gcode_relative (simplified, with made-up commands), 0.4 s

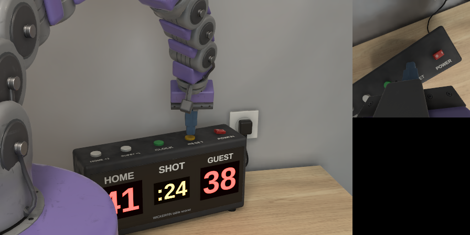R 605 -435 220, 33 -7 -94, -22 -97 0, 0. Camera -555 -102 679, 91 -23 -34, -25 -97 0

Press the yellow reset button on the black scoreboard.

G91 G1 X-0.2 Y1.6 Z-5.0 A0.0 B0.0 C0.0 S0.1
